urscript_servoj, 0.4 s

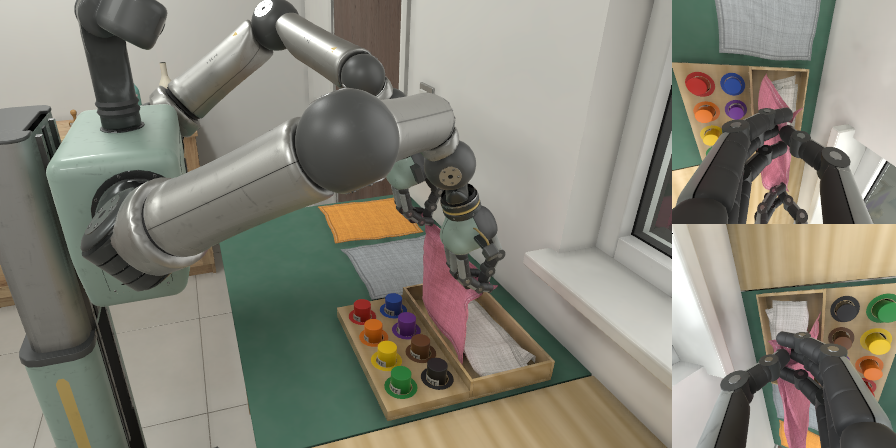R joints 129 38 -125 105 -65 9 -26, 610 -228 218, 34 0 -94, -94 0 -34, 0, tips 0 -2 143, 23 1 144, 0 14 149, -23 -1 143. L joints 129 2 -113 90 -67 18 -2, 586 -39 257, 35 0 -94, 94 -1 35, 0, tips 0 4 142, 23 0 143, 0 -13 148, -23 -2 144. Torso joints 677. Base. Camera 175 -890 721, 23 86 -46, 96 -27 -2
servoj([2.2595, 0.6616, -2.1741, 1.8355, -1.1284, 0.1544, -0.4459]) # right
rq_move(255) # right
set_thumb([0.000, -0.002, 0.143]) # right
set_index([0.023, 0.001, 0.144]) # right
set_middle([0.000, 0.014, 0.149]) # right
set_ring([-0.023, -0.001, 0.143]) # right
servoj([2.2452, 0.0355, -1.9773, 1.5729, -1.1698, 0.3083, -0.0386]) # left
rq_move(255) # left
set_thumb([0.000, 0.004, 0.142]) # left
set_index([0.023, 0.000, 0.143]) # left
set_middle([0.000, -0.013, 0.148]) # left
set_ring([-0.023, -0.002, 0.144]) # left
set_torso([0.677])
set_base([0.000, 0.000, 0.0000])

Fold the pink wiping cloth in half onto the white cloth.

servoj([2.2532, 0.6539, -2.1751, 1.8188, -1.1274, 0.1566, -0.4525]) # right
set_thumb([0.000, 0.008, 0.137]) # right
set_middle([0.000, -0.002, 0.143]) # right
servoj([2.2316, 0.0264, -1.9898, 1.5411, -1.1645, 0.3126, -0.0599]) # left
set_thumb([0.000, -0.006, 0.137]) # left
set_index([0.023, -0.001, 0.143]) # left
set_middle([0.000, 0.000, 0.143]) # left
set_ring([-0.023, 0.001, 0.143]) # left
set_base([0.000, 0.000, -0.0004])
